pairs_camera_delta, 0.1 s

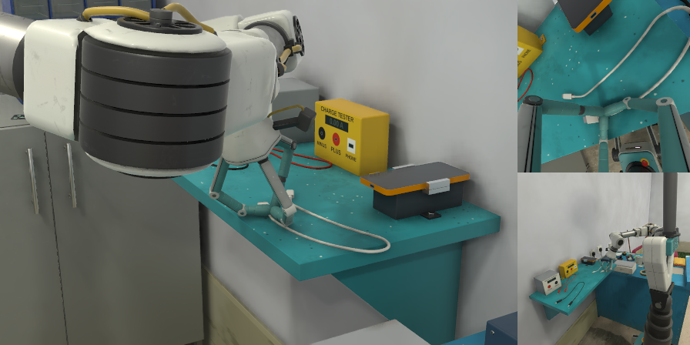R 28 71 1026, 27 73 63, -50 66 -55, 0, tips 0 -5 166, 4 3 167, -5 3 167. Camera 375, -1 -95 -31

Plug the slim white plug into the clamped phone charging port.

position x=+4 y=+0 z=-1 rotation rx=+0.0 ry=-0.4 rz=+0.0 thumb thumb_x=+0 thumb_y=+6 thumb_z=-3 index index_x=-9 index_y=-5 index_z=-6 middle middle_x=+8 middle_y=-5 middle_z=-5
